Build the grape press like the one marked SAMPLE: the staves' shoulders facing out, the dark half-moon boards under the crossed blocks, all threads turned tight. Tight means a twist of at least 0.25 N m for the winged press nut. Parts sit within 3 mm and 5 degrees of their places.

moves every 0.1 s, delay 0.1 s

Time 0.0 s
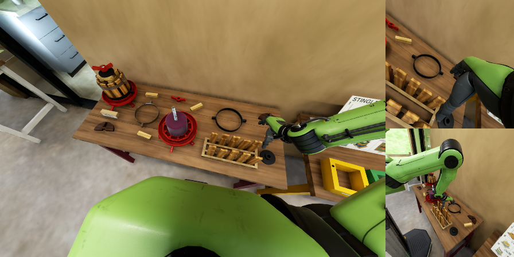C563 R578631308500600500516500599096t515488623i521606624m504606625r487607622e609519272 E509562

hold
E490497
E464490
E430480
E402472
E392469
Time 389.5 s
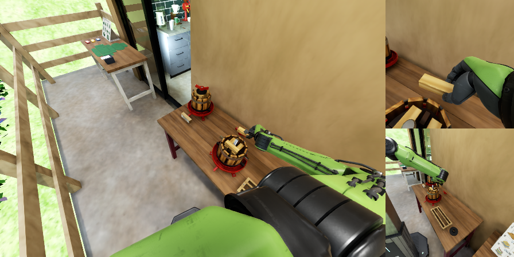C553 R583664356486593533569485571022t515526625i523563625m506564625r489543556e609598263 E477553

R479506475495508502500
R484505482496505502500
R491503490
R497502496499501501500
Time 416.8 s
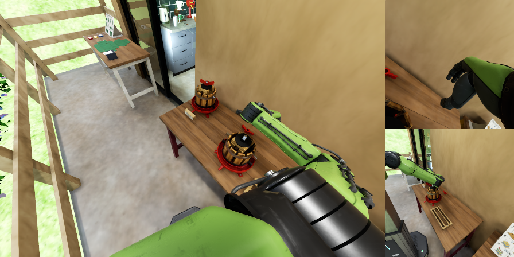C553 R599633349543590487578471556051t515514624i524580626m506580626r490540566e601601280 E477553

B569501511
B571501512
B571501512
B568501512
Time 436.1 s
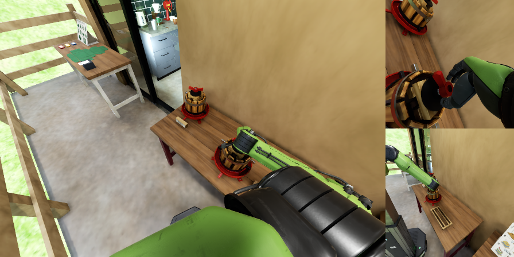C553 R566647336535594503517490598048t515515624i523578625m507579626r490540566e603607263 E477553

R499477500502501497500
R499476500502501497500
R499479500502501497500
R500485500501501498500
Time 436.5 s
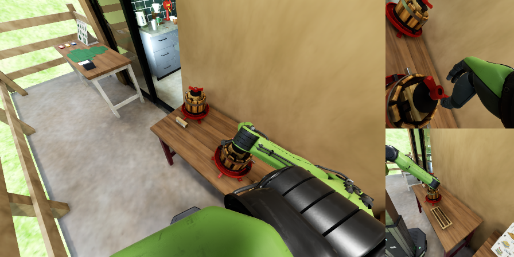C553 R566637336539592506518486597048t515515624i523578625m507579626r490540566e603605266 E477553

hold
hold
hold
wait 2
R501500500500500500500
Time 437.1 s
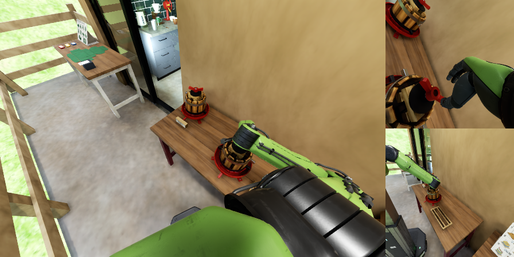C553 R566636336540591506518486597048t515515624i523578625m507579626r490540566e603605267 E477553

hold
hold
hold
Rt503502501i501503500
Rt525513499i501516499m500510502r500499505
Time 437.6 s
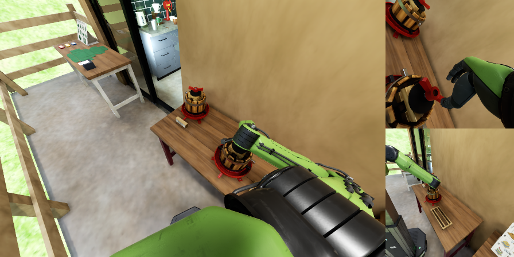C553 R566636336540591506518485597048t516515624i524578625m507579626r490540566e603605267 E477553

Rt548536488i502537493m500530502r499506530
Rt551557471i502552481m499553492r495544553
Rt526568457i502546476m498557480r493589537
Rt494559458i501528480r494595505
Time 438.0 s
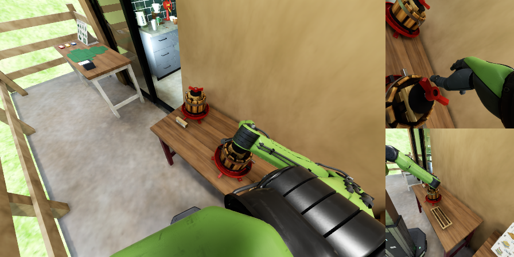C553 R566636336540591506518485597047t573568600i526630610m506629621r485578620e603605267 E477553

Rt484536474i501513487
Rt492511492i499500500m499508493
Rt499495505i494479517m499486509r500502498
Rt495479513i490447529m499441517r502461517
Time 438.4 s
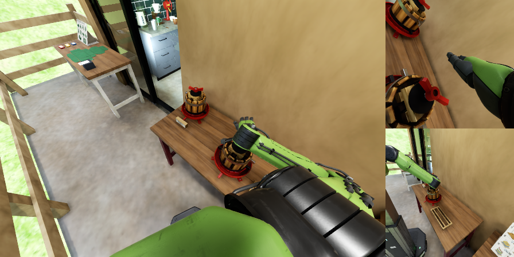C553 R566636336540591506518485597026t560600577i525636605m504646609r483640603e603605267 E477553

Rt483467512i492421523m501404491r505415503
Rt470457503i496431509m502415458r506409468
Rt469461493i501455498r505442449
Rt479474494i500486497m500487471r503481460
